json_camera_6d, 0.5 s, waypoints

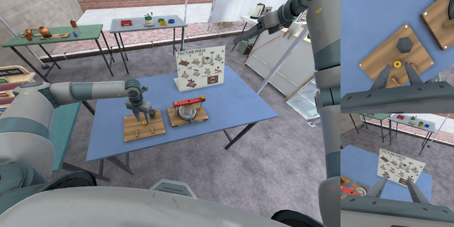R 368 -384 587, -35 -6 93, 87 -40 30, 71. L -172 42 731, 0 61 79, 96 22 -17, 52. Base. Camera 660, 0 -61 -79
{"right": {"position": [0.368, -0.384, 0.587], "rotation": [-0.353, -0.916, -0.190, 0.866, -0.397, 0.303], "gripper": 0.071}, "left": {"position": [-0.172, 0.042, 0.731], "rotation": [0.275, -0.764, 0.584, 0.961, 0.218, -0.168], "gripper": 0.052}, "base": [0.000, 0.000, 0.000]}

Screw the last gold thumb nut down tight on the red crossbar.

{"right": {"position": [0.368, -0.384, 0.587], "rotation": [-0.353, -0.916, -0.191, 0.866, -0.397, 0.304], "gripper": 0.071}, "left": {"position": [-0.170, 0.061, 0.754], "rotation": [0.275, -0.764, 0.584, 0.961, 0.218, -0.168], "gripper": 0.052}, "base": [0.000, 0.000, 0.000]}
